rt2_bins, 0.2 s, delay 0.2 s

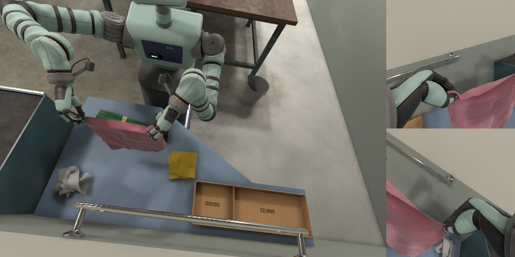R 581 -167 353, 16 26 -95, 99 0 17, 0, tips 10 33 105, 15 39 104, 4 41 106. L 584 50 352, 14 -57 -81, -98 0 -18, 0, tips 14 -38 102, 18 -48 105, 3 -46 104. Base. Camera 809 156 875, -44 5 -90, -12 99 11

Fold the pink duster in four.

0 128 128 128 128 128 128 255 128 128 128 128 128 128 128 128 128 128 128 128 128 128 128 255 128 128 128 128 128 128 128 128 128 128 128 128
